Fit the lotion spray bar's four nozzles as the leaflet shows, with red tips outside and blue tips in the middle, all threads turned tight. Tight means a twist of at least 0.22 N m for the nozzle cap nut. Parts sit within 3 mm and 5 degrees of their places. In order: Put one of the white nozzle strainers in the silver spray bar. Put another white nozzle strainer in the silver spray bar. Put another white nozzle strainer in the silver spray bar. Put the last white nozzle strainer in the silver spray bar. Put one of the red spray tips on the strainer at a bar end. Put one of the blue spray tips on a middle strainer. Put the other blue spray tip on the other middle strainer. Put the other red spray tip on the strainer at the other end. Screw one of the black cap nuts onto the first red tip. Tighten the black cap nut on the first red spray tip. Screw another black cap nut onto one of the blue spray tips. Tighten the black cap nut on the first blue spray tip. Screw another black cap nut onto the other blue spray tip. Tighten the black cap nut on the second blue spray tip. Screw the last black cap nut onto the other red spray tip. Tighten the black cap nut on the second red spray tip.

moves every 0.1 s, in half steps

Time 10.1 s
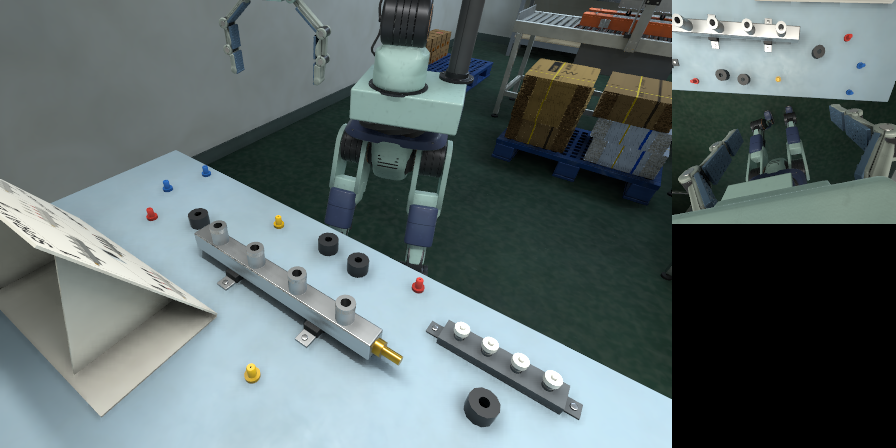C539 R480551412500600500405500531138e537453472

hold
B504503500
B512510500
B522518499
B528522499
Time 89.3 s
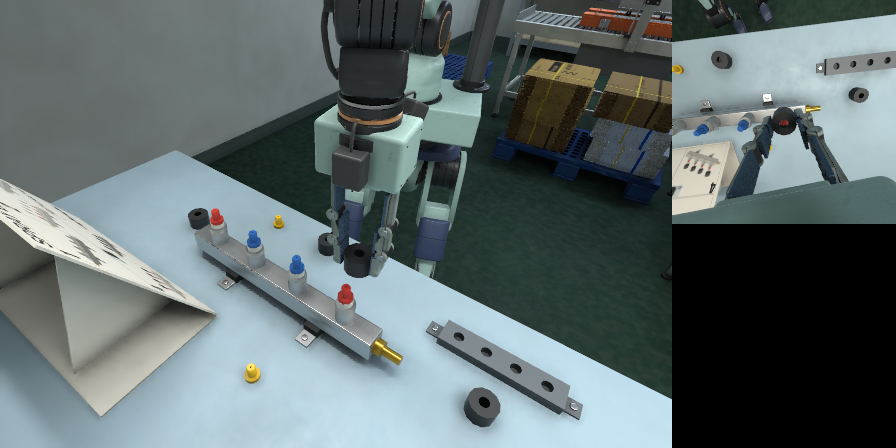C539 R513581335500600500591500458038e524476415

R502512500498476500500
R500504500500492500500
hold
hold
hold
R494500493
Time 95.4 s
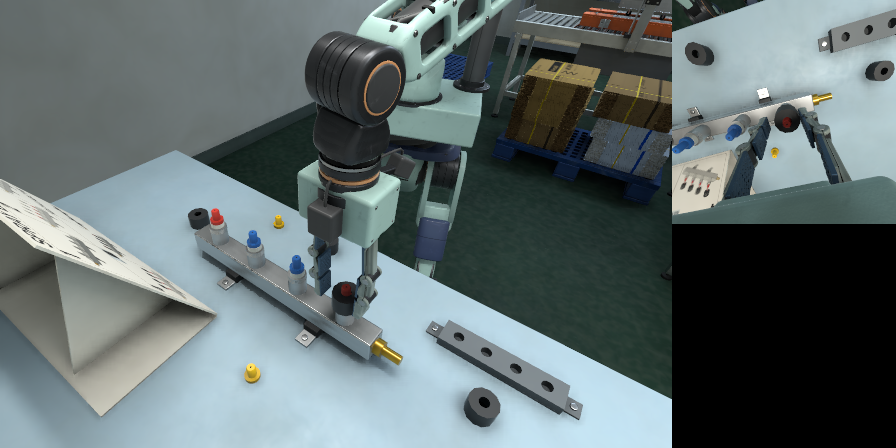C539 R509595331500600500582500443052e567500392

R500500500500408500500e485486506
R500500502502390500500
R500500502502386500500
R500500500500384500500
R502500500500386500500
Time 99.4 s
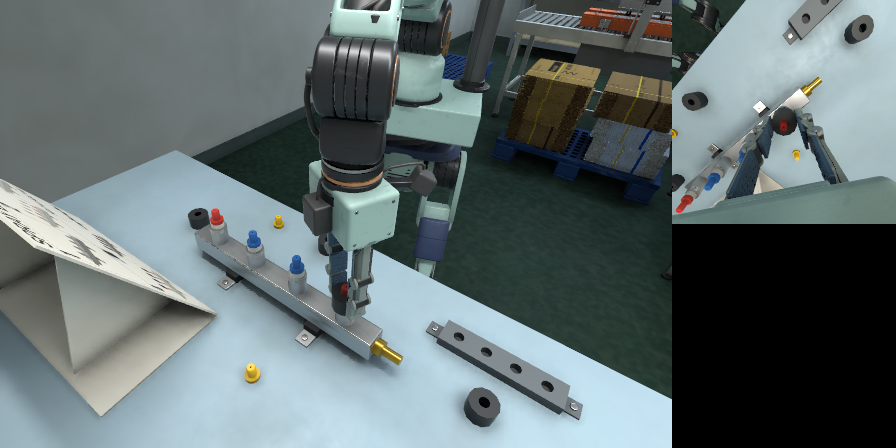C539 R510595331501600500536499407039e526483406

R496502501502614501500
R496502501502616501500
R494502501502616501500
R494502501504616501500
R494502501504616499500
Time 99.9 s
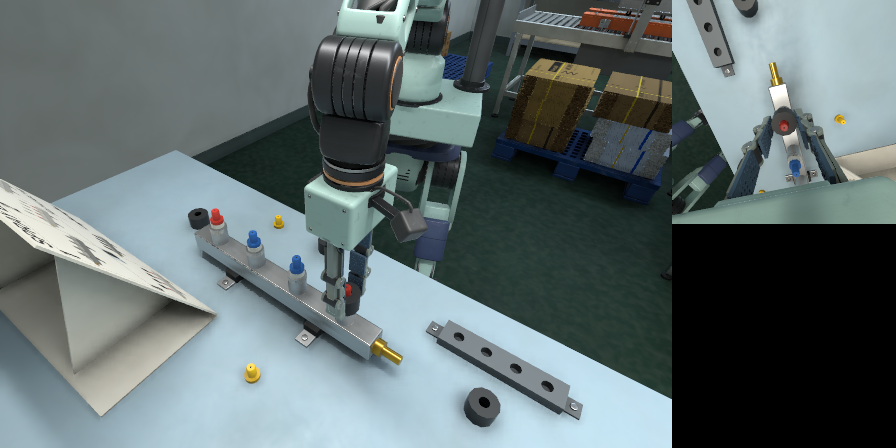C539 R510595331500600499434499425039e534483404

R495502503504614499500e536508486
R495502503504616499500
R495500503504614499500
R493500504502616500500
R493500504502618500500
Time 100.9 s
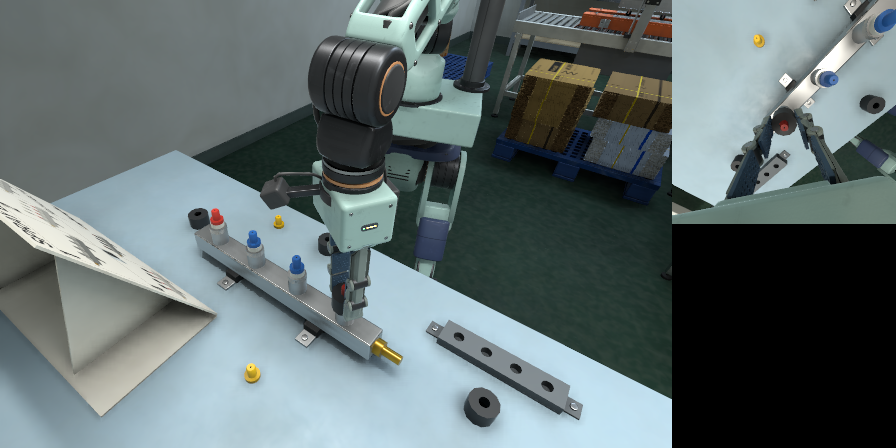C539 R510595331500600500463500593038e551487398

R492500502500616502500
R492500502500616502500
R490500502500614502500
R490500502502614501500
R490500502502616501500
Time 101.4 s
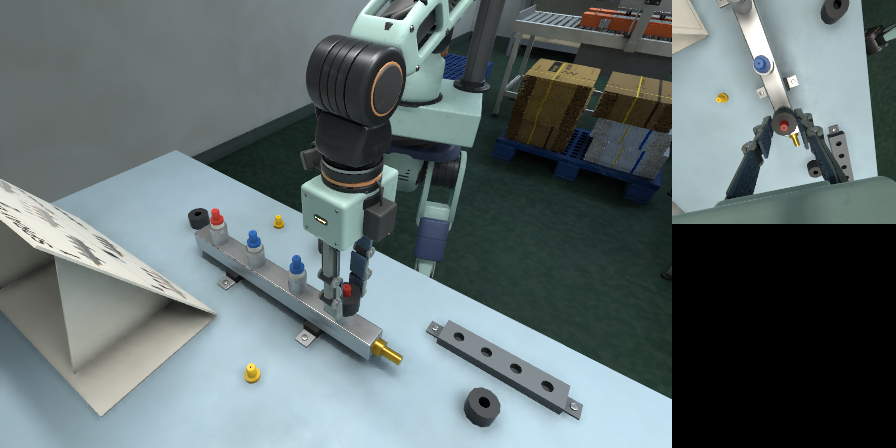C539 R510595331501600499573500569038e559492395

R490500502502608501500
R490500502502570501500
hold
hold
hold
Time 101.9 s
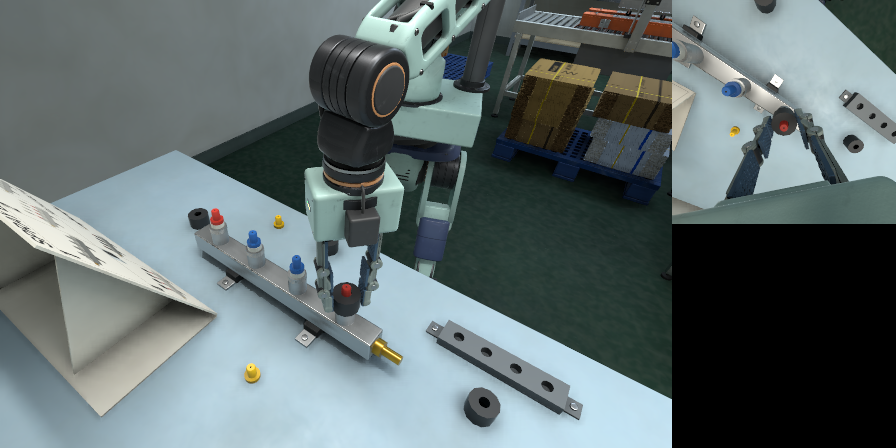C539 R511595331501600499597500524038e562495394

R488500501502548501500
R488500501502596501500e522528487
R488500501500614502500e524530486
R488498501500606502500e518526490
R488498501500570500500e511518493
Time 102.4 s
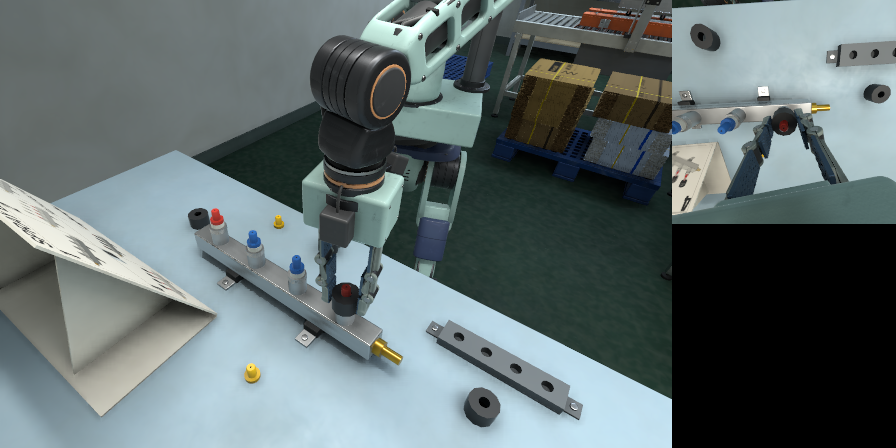C539 R511595331501600500587500451038e567500392

Re501506498
hold
hold
R488498501499500502513
hold
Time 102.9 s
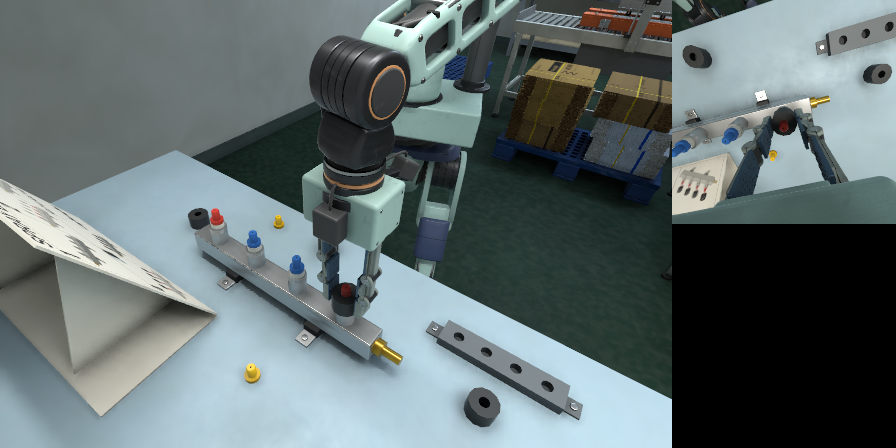C539 R511595331500600500581500442042e568501392

hold
R499500502500500500500
R500500502500474500500
R500500502500426500500
R500500500500394500500
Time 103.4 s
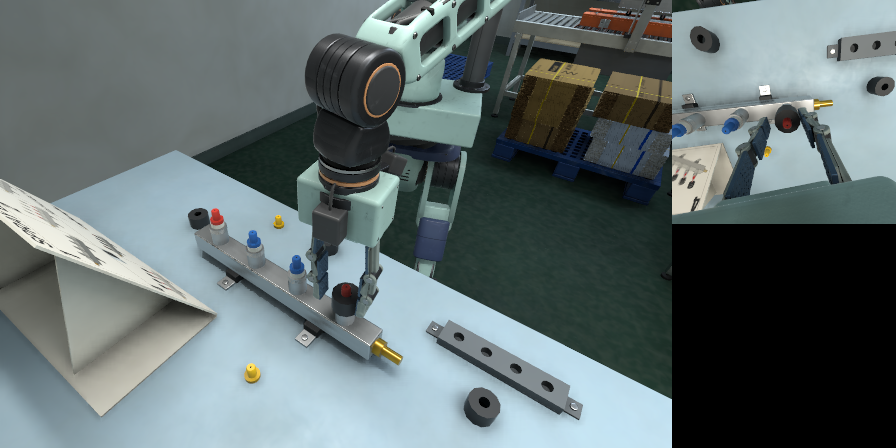C539 R509595331500600500593500464052e566499393

R500500500502384500500
R500500500502384500500
R500500500500382500500e479480509
R502500500498382500500
R502500501500384500500
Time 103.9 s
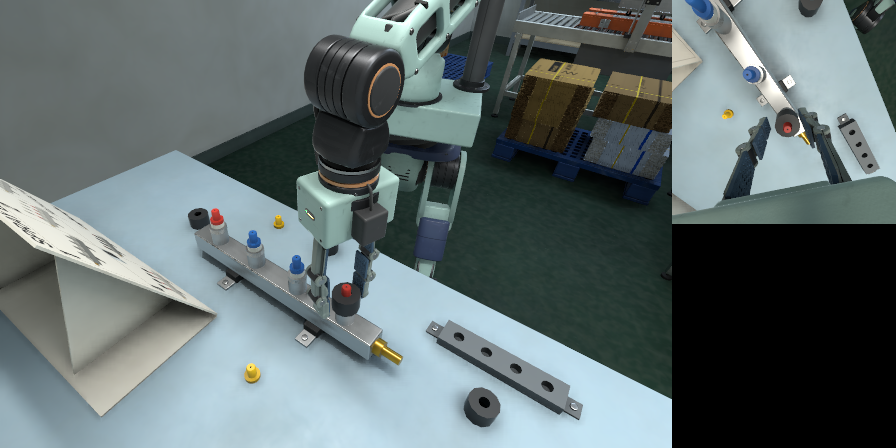C539 R509595331500600500575500566052e559493395

R500500500500384500500
R500500498500382500500
R502500500502384500500
R502498500500384500500e473488508
R500500500500384498500
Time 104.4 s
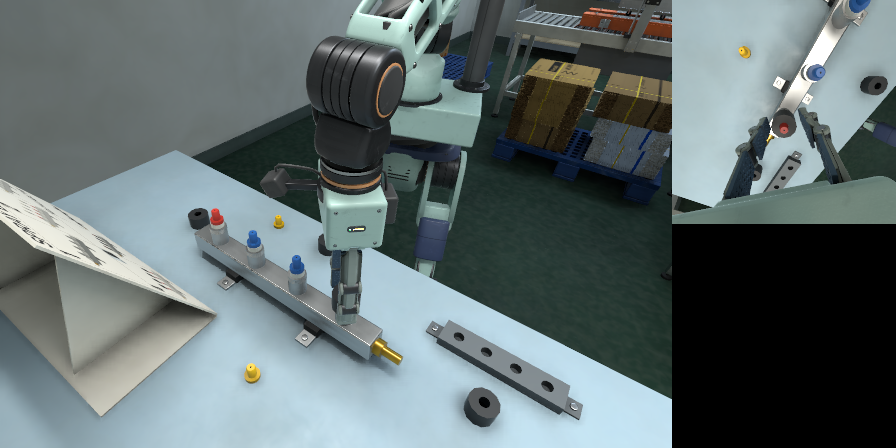C539 R509595331500600500475500597052e551488398

R502500501500384498500
R500500500500386500500
R502500500500384500500
R502500500500382500500
R500500500500382500500e473492508
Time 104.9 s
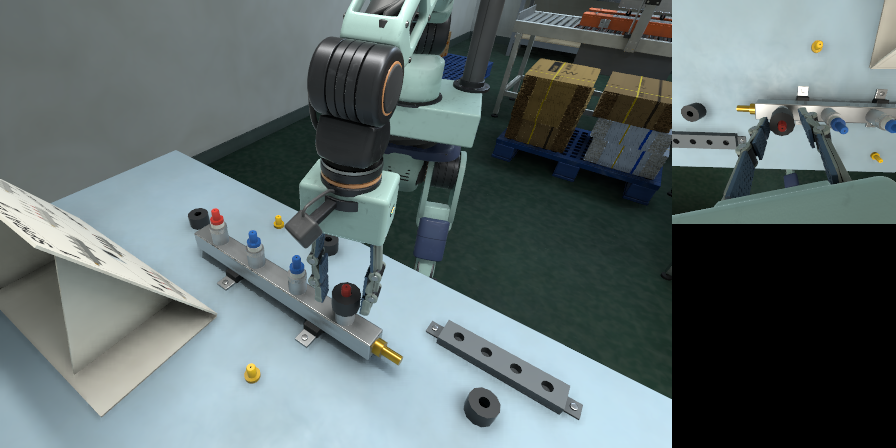C539 R509595331500600500402500522052e543485401

R500500500500384500500
R502500500500386498500
R500500500500384498500
R500500500500382500500
R502500500498382500500
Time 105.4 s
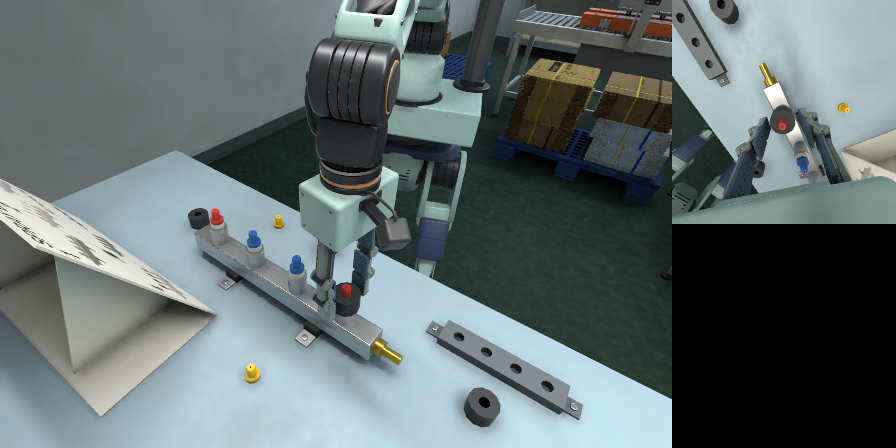C539 R509595331500600500437500422052e534484403

R502500500498386500500e476498510
R500500502500384500500
R502500500500384500500
R500500500500382498500
R500500500500384498500
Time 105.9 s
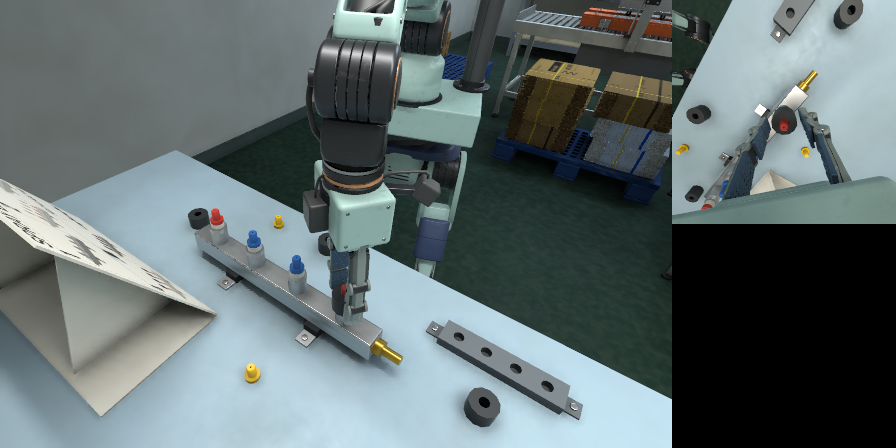C539 R509595331500600500541500409052e526484406

R500500500498384500500
R502500500498384500500
R502500500500410498460
R500500500500460498460
R500500500500490500460
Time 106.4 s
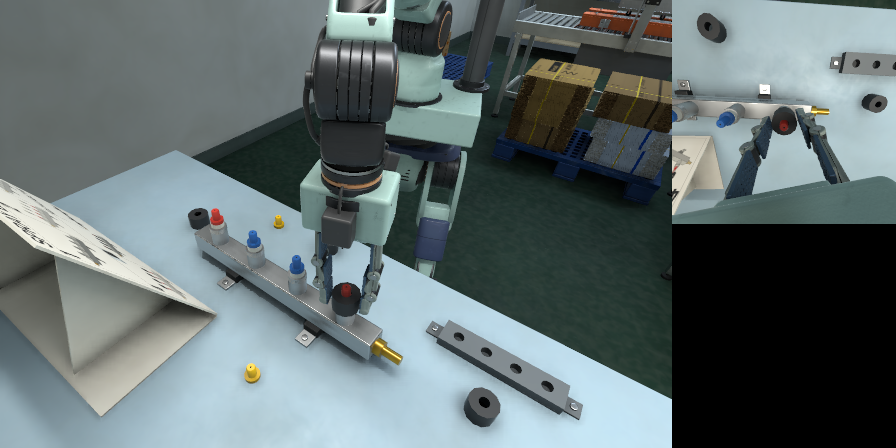C539 R509595331500600500595500470039e518485408

R500500500500500500460
hold
hold
hold
hold
R498500500500546500500
